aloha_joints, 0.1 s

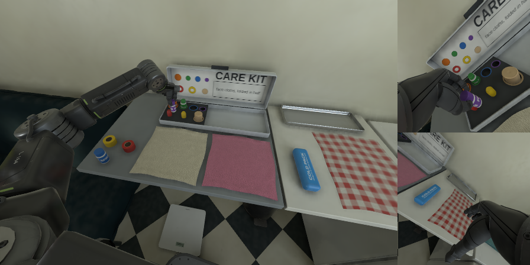R joints -65 69 92 127 88 -80 17, 350 -440 221, 0 0 -100, 100 0 0, 81, tips 13 -10 103, 18 89 104, 3 90 105, -11 90 102, -24 88 86. L joints 71 51 -64 89 52 -70 43, 640 289 123, 6 0 -100, -99 -10 -6, 17, tips 12 -23 104, 20 -52 105, 5 -53 105, -9 -35 47, -18 -35 43. Torso joints 692. Base. Head 16 46. Camera 130 22 513, 67 19 -72, 28 -96 0
[1.245, 0.888, -1.117, 1.558, 0.899, -1.216, 0.744, 0.21, 0.012, -0.023, 0.104, 0.020, -0.052, 0.105, 0.005, -0.053, 0.105, -0.009, -0.035, 0.047, -0.018, -0.035, 0.043, -1.132, 1.207, 1.608, 2.223, 1.534, -1.401, 0.292, 1.00, 0.013, -0.010, 0.103, 0.018, 0.089, 0.104, 0.003, 0.090, 0.105, -0.011, 0.090, 0.102, -0.024, 0.088, 0.086, 0.692, 0.000, 0.000, 0.000, 0.280, 0.802]

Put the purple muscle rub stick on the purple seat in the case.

[1.318, 0.667, -1.166, 1.324, 0.850, -1.201, 0.740, 0.02, 0.014, -0.037, 0.100, 0.019, -0.047, 0.103, 0.005, -0.046, 0.102, -0.009, -0.035, 0.047, -0.018, -0.035, 0.043, -1.132, 1.207, 1.609, 2.222, 1.537, -1.403, 0.292, 1.00, 0.013, -0.010, 0.103, 0.018, 0.089, 0.104, 0.003, 0.090, 0.105, -0.011, 0.090, 0.102, -0.024, 0.088, 0.086, 0.691, 0.000, 0.000, 0.000, 0.277, 0.801]
